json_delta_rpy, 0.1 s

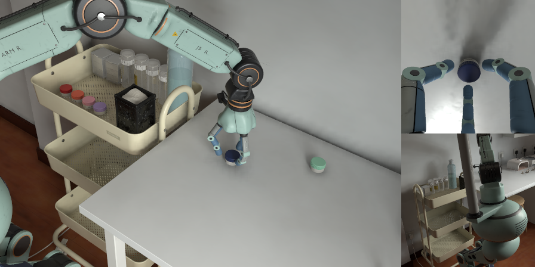R 429 -462 32, 0 1 -100, 44 -90 -1, 52, tips 0 -34 147, 29 17 147, -29 17 147. Base. Camera -433 -831 821, 69 37 -62, 52 -85 6

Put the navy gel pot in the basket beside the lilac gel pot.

{"arm": {"position": {"x": -0.2, "y": -0.2, "z": -1.4}}}
